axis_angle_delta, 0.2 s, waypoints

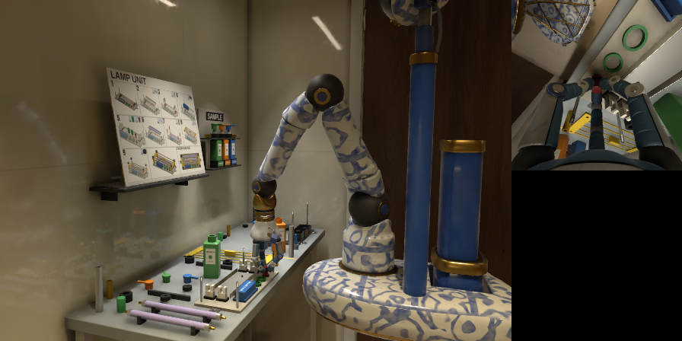R 355 15 35, -1 -5 -100, 99 10 -1, 9, tips 0 -12 146, 11 6 145, -11 6 146. Base. Camera -36 1140 430, 35 -93 -8, -94 -35 0

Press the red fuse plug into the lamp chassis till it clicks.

position: 0.0 0.0 -0.7; rotation: -0.26 0.94 0.24 0.1; gripper: 2.1; thumb: 0.0 2.5 -1.6; index: -2.9 -1.7 -2.4; middle: 3.1 -1.8 -2.5
base: 0.0 0.0 0.0
